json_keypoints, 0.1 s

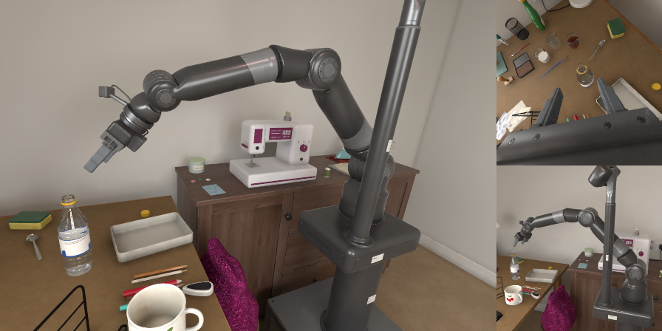R 126 831 308, 23 62 -75, 94 -35 -1, 63. Camera -538 784 516, 84 -43 -32, -43 -90 7
{"arm": {"points": [98.4, 756.7, 397.9, 87.0, 846.2, 308.5, 164.6, 816.8, 307.7]}}

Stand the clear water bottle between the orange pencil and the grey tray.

{"arm": {"points": [104.7, 780.8, 369.8, 93.4, 870.5, 280.7, 171.3, 842.0, 280.7]}}
